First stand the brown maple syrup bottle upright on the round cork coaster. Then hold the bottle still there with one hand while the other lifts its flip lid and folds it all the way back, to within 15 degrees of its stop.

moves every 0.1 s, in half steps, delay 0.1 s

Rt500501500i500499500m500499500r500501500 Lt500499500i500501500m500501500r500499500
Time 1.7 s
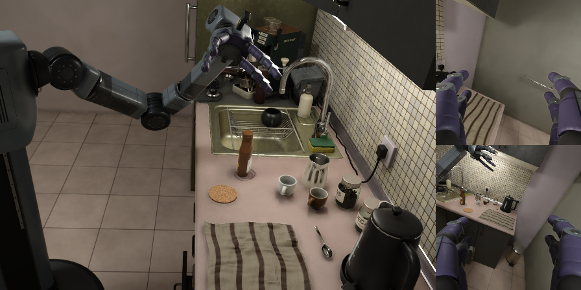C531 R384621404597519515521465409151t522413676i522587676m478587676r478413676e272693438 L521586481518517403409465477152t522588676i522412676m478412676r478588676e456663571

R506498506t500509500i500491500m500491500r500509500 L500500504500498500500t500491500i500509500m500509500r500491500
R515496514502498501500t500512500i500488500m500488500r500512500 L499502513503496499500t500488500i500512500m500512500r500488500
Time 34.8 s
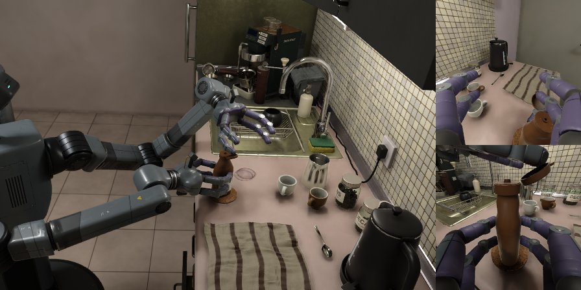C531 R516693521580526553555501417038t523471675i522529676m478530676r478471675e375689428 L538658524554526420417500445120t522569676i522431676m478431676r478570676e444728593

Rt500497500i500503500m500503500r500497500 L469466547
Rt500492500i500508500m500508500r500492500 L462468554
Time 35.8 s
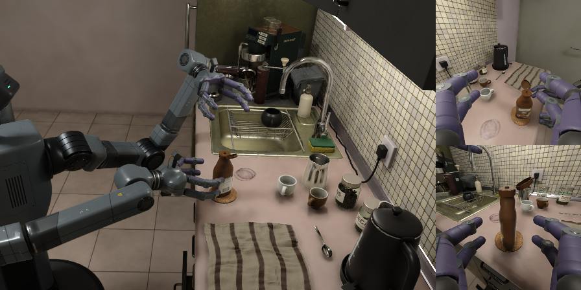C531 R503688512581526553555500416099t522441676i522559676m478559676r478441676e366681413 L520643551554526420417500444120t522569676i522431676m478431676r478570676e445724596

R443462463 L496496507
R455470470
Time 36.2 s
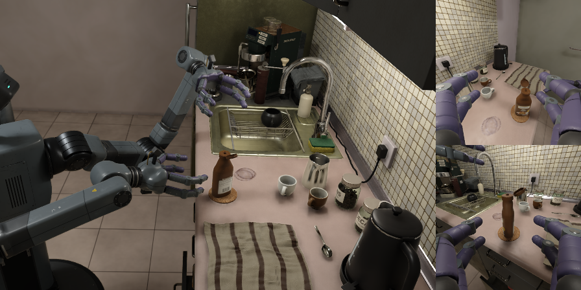C531 R491680503581526553555500416099t522441676i522559676m478559676r478441676e356677403 L518642553554526420417500444120t522569676i522431676m478431676r478570676e445723596

R491494495
R497498498
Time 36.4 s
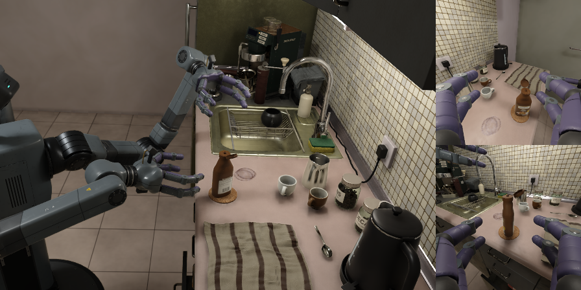C531 R489678502581526553555500416099t522441676i522559676m478559676r478441676e354675401 L519642553554526420417500444120t522569676i522431676m478431676r478570676e445723596

hold
hold
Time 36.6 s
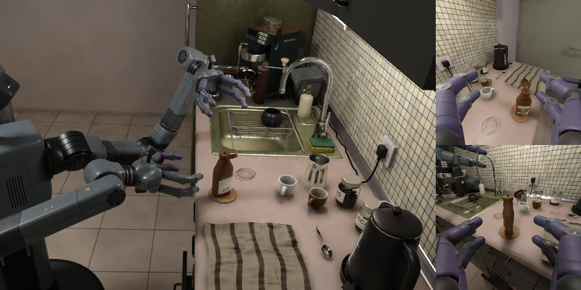C531 R488678502581526553555500417099t522441676i522559676m478559676r478441676e353676401 L519642553554526420417500444120t522569676i522431676m478431676r478570676e445723596

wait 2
L497498501
L496498500
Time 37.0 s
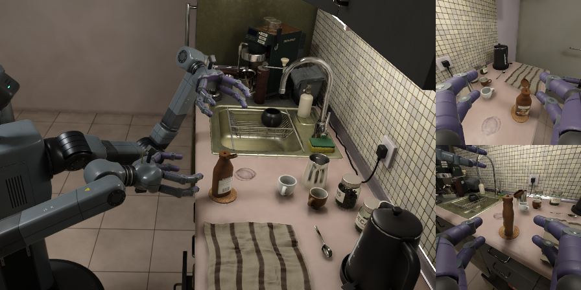C531 R488678502581526553555500417099t522441676i522559676m478559676r478441676e353676401 L519642553554526420417500444120t522569676i522431676m478431676r478570676e445723596

hold
hold
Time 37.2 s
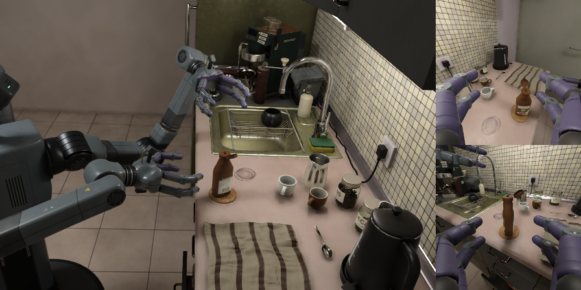C531 R488678502581526553555500417099t522441676i522559676m478559676r478441676e353676401 L518642553554526420417500444120t522569676i522431676m478431676r478570676e445723596

hold
hold
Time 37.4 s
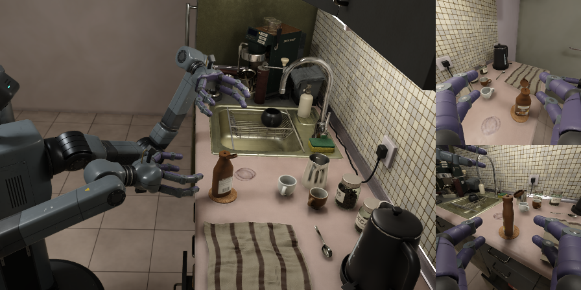C531 R488678502581526553555500417099t522441676i522559676m478559676r478441676e353676401 L518642553554526420417500444120t522569676i522431676m478431676r478570676e445723596

hold
hold
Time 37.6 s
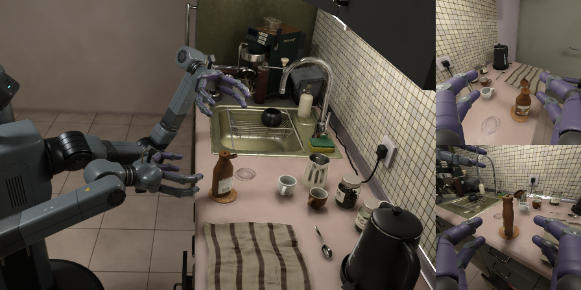C531 R488678502581526553555500417099t522441676i522559676m478559676r478441676e353676401 L518642553554526420417500444120t522569676i522431676m478431676r478570676e445723596

hold
hold
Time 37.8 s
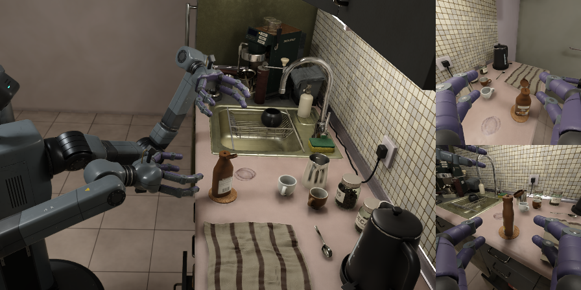C531 R488678502581526553555500417099t522441676i522559676m478559676r478441676e353676401 L518642553554526420417500444120t522569676i522431676m478431676r478570676e445723596

hold
hold
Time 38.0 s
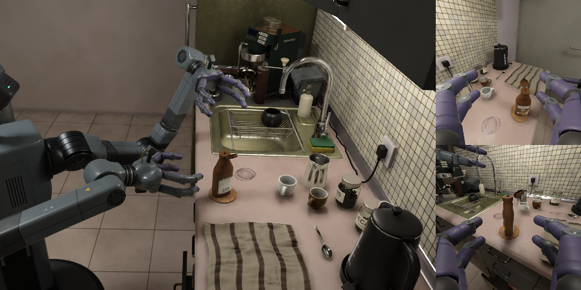C531 R488678502581526553555500417099t522441676i522559676m478559676r478441676e353676401 L518642553554526420417500444120t522569676i522431676m478431676r478570676e445723596

done
